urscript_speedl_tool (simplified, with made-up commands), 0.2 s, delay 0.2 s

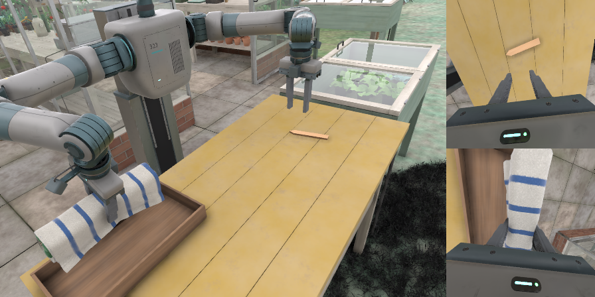R -347 504 521, -28 93 24, -72 -37 59, 58. L 219 484 941, 0 100 1, 77 0 -64, 50. Base. Camera 636, -5 56 83, 100 9 0

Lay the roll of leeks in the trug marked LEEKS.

right: speedl(in_tool([0.000, 0.000, 0.000, 0.00, 0.00, 0.00]), a=5)
right: rq_move(150)
left: speedl(in_tool([0.002, 0.001, 0.001, 0.00, 0.00, 0.00]), a=5)
left: rq_move(156)
set_base([0.000, 0.000, 0.00])
